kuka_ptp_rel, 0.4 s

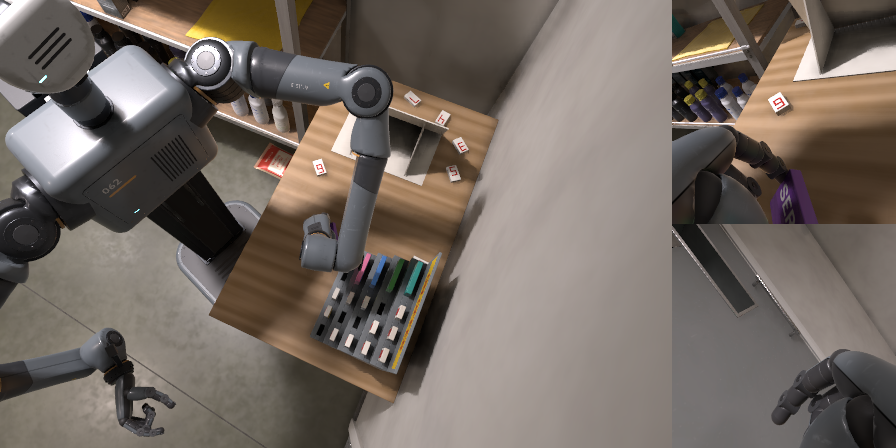R joints 41 83 -122 104 -62 -86 -121, 420 -368 115, 87 44 -21, 47 -87 14, 23, tips 16 19 123, 26 74 125, 6 44 75, -13 40 67. L joints 83 55 -110 100 -82 82 32, 391 206 97, 18 9 -98, 88 -47 12, 50, tips 15 -1 124, 28 -91 126, 6 -45 63, -13 -42 57. Torso joints 781. Base. Camera 614 0 1145, -21 22 -95, 72 69 0

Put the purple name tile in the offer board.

R: GRIP(23.6)
L: PTP_REL {A1 5.22, A2 -17.47, A3 -5.16, A4 -0.11, A5 -14.96, A6 7.33, A7 14.34}
L: GRIP(35.0)
